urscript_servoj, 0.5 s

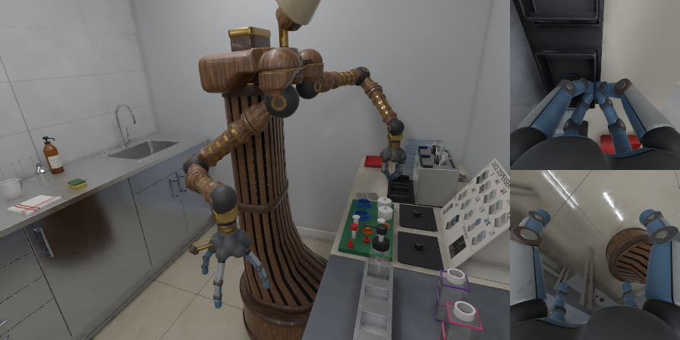R joints -6 -58 71 130 54 -97 -131, 3 -616 57, 0 0 -100, 0 100 0, 195, tips 0 -110 179, 109 0 179, 0 109 179, -109 0 179. L joints 62 94 -128 120 -108 56 -77, 511 355 35, 0 1 -100, -75 -66 -1, 2, tips 0 10 177, 11 -1 177, 1 -11 177, -10 0 177. Torso joints 361. Base. Camera 383 -1243 695, -37 86 -36, 93 36 -9
servoj([-0.1067, -1.0120, 1.2440, 2.2626, 0.9438, -1.7013, -2.2902]) # right
rq_move(0) # right
set_thumb([0.000, -0.110, 0.179]) # right
set_index([0.109, 0.000, 0.179]) # right
set_middle([0.000, 0.109, 0.179]) # right
set_ring([-0.109, 0.000, 0.179]) # right
servoj([1.0901, 1.6425, -2.2414, 2.0901, -1.8854, 0.9688, -1.3422]) # left
rq_move(253) # left
set_thumb([0.000, 0.010, 0.177]) # left
set_index([0.011, -0.001, 0.177]) # left
set_middle([0.001, -0.011, 0.177]) # left
set_ring([-0.010, 0.000, 0.177]) # left
set_torso([0.361])
set_base([0.000, 0.000, 0.0000])

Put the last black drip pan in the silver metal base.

servoj([1.1186, 1.6306, -2.2528, 2.0991, -1.9270, 0.9375, -1.3401]) # left
rq_move(255) # left
set_thumb([0.002, -0.013, 0.162]) # left
set_index([-0.025, 0.008, 0.147]) # left
set_middle([-0.002, 0.025, 0.148]) # left
set_ring([0.023, -0.010, 0.150]) # left
set_base([0.000, 0.000, -0.0002])
